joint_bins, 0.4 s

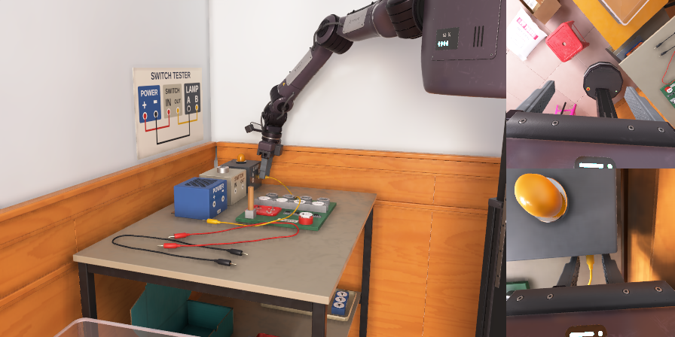R joints 59 85 -128 47 -16 32 123, 217 -789 51, 13 -11 -98, -65 -76 0, 34. L joints 155 22 -140 91 -77 57 138, 487 202 523, 0 0 -100, 0 -100 0, 110. Torso joints 841. Base. Camera 814 724 413, -34 -92 -21, -94 34 0

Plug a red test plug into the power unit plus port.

176 186 178 190 45 67 53 79 128 128 128 128 128 128 128 255 128 128 128 128
